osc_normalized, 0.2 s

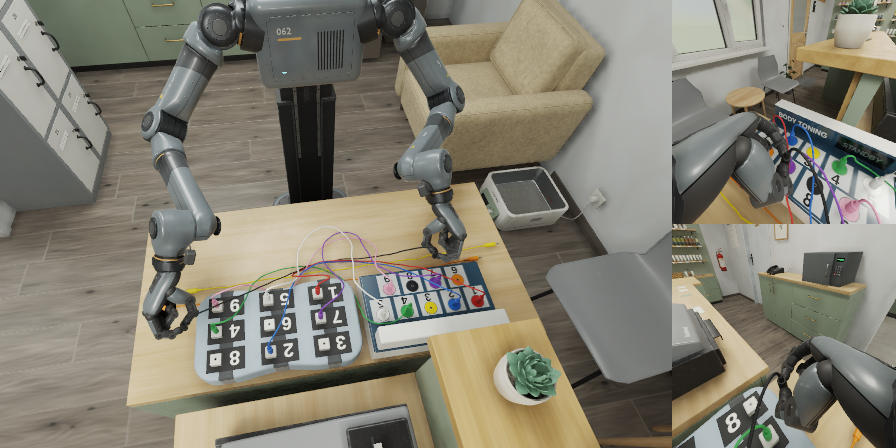R 722 -368 163, 47 35 -81, 52 -85 -6, 0, tips 16 34 107, 25 57 109, 6 45 64, -14 43 56. L 640 226 157, 41 -42 -81, -63 -77 8, 0, tips 16 -34 107, 25 -56 110, 6 -45 63, -14 -43 56. Base. Camera 1006 -110 945, -53 12 -84, 18 98 3

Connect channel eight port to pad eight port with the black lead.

[0.066, 0.044, 0.001, 0.107, -0.050, -0.045, 1.00, -0.004, -0.019, 0.013, 0.000, 0.018, 0.016, 0.000, 0.000, 0.000, 0.000, 0.000, 0.000, 0.039, -0.060, 0.001, -0.115, -0.045, 0.040, 1.00, -0.009, 0.040, 0.022, 0.000, -0.029, 0.026, 0.000, -0.006, -0.006, 0.000, 0.000, 0.000, 0.000, 0.000, 0.000]
